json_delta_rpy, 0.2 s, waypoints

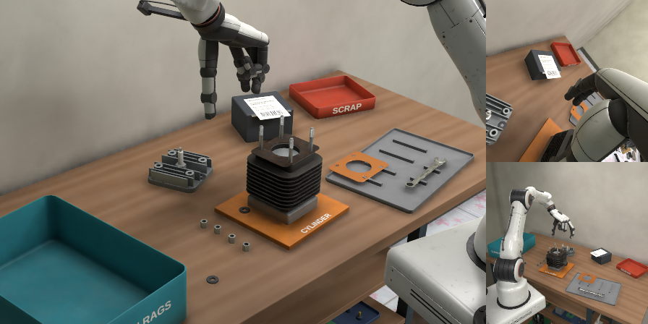R 619 245 227, -11 -5 -99, 47 -88 0, 126, tips 21 -7 177, 34 140 178, 9 139 178, -14 57 94, -30 56 85. Base. Camera -661 964 904, 75 -44 -49, -49 -87 2

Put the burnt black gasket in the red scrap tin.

{"arm": {"position": {"x": -42.6, "y": -22.6, "z": 7.2}, "rotation": {"roll": -1.1, "pitch": 2.8, "yaw": -2.5}, "thumb": {"thumb_x": 0.1, "thumb_y": 0.1, "thumb_z": 0.0}, "index": {"index_x": -0.1, "index_y": -0.5, "index_z": 0.1}, "middle": {"middle_x": 0.0, "middle_y": 0.2, "middle_z": 0.0}, "ring": {"ring_x": -0.1, "ring_y": 0.3, "ring_z": -0.8}, "little": {"little_x": -0.5, "little_y": -0.1, "little_z": -0.4}}, "base": {"forward": -0.1, "left": 0.0, "turn_left": 0.0}}
